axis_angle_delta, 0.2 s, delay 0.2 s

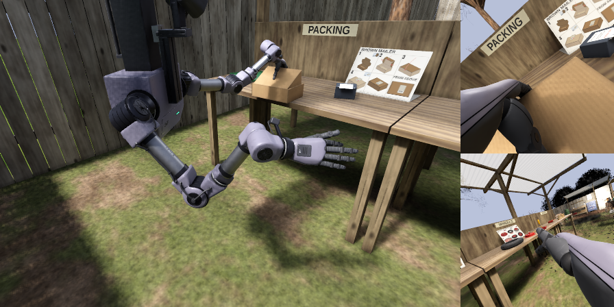R 656 -177 954, 46 76 -47, 89 -38 25, 5, tips 56 104 74, 26 102 126, 5 147 108, -20 142 100, -44 121 87. L 513 790 980, 7 12 -99, -52 -84 -14, 96, tips 15 25 117, 26 -107 123, 5 -93 124, -15 -96 122, -41 -106 100. Base. Camera 512 -930 1332, -17 86 -48, 98 18 -3

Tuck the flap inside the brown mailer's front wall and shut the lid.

right position: 0.0 -0.1 0.0; gripper: 0.5; thumb: 0.0 0.0 0.0; index: 0.0 0.0 0.0; middle: 0.0 -0.1 0.0; ring: 0.0 0.1 0.0; little: 0.0 0.1 -0.1
left position: 0.0 0.0 -0.3; rotation: -0.92 0.26 0.29 0.2; gripper: 9.5; thumb: 0.0 -0.4 0.2; index: 0.0 0.0 0.0; middle: 0.0 1.1 -0.1; ring: 0.0 0.1 0.0; little: 0.0 0.0 0.0
